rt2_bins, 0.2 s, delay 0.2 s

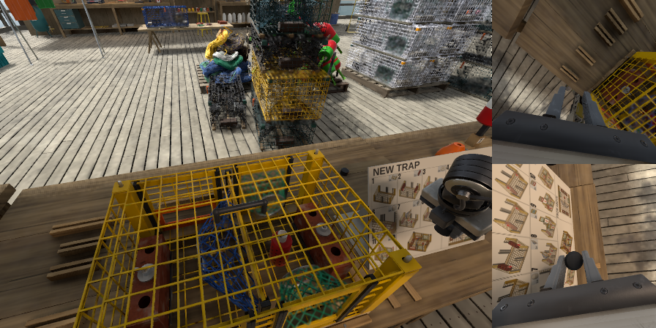R 295 -534 923, 5 -46 -89, -99 -13 1, 30. L 290 400 1070, 0 0 -100, 50 -87 0, 32. Base. Head -13 40. Camera 123 -19 1348, 75 -17 -64, -23 -97 0

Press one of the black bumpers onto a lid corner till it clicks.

0 141 163 153 130 128 161 207 128 128 128 128 128 128 180 128 128 128 128 128
